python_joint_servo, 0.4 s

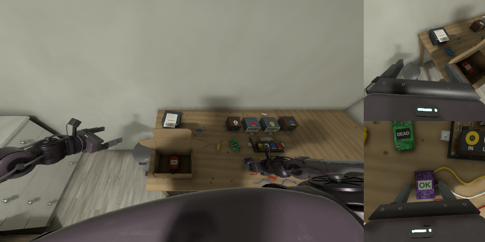R joints 23 93 -91 108 -2 -15 91, 274 -455 816, 34 0 -94, -1 -100 0, 72. L joints 19 94 -47 122 -15 3 72, 477 265 1044, 58 -50 -64, -65 -76 0, 110. Torso joints 845. Base. Head -10 53. Camera 127 -14 1548, 59 -11 -80, -18 -98 0
right.servo_j([0.403, 1.625, -1.590, 1.880, -0.035, -0.255, 1.588])
right.gripper.move(0.072)
left.servo_j([0.334, 1.633, -0.829, 2.127, -0.264, 0.045, 1.265])
left.gripper.move(0.110)
torso.move(0.845)
base.move(0.000, 0.000, 0.000)
head.move(-0.179, 0.929)

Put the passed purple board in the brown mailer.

right.servo_j([0.404, 1.628, -1.588, 1.882, -0.040, -0.253, 1.590])
right.gripper.move(0.044)
